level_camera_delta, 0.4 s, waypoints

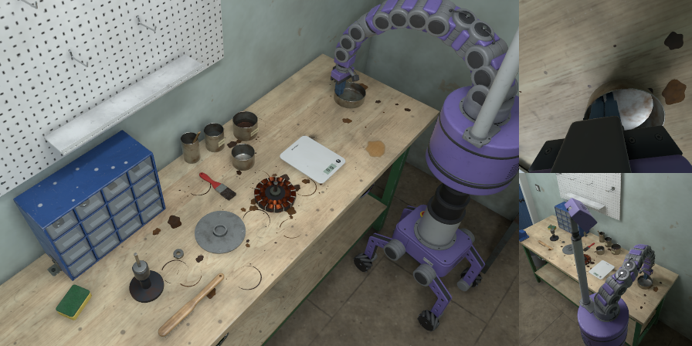R 368 1395 1718, 0 100 0, 76 0 65, 6. Base. Camera 2323, 0 75 66, 100 -1 0

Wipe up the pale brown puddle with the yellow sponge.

R501488499500500500502
